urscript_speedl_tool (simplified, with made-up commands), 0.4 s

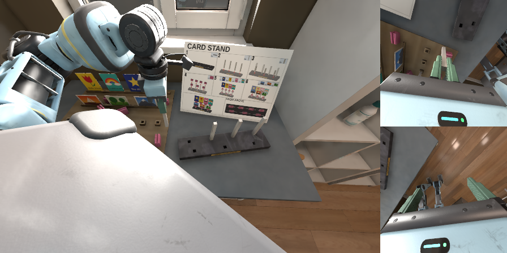R 362 194 -49, 0 100 1, 78 1 -62, 110. L -89 299 295, -1 100 0, 11 0 -99, 11. Base. Head 38 54. Camera 480, 0 81 59, 100 0 0

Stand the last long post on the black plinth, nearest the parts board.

right: speedl(in_tool([0.000, 0.000, 0.000, 0.00, 0.00, 0.00]), a=5)
right: rq_move(0)
left: speedl(in_tool([0.164, 0.097, 0.068, 0.00, 0.00, -0.06]), a=5)
left: rq_move(254)
set_base([0.000, 0.000, 0.000])
set_head([0.00, 0.00])
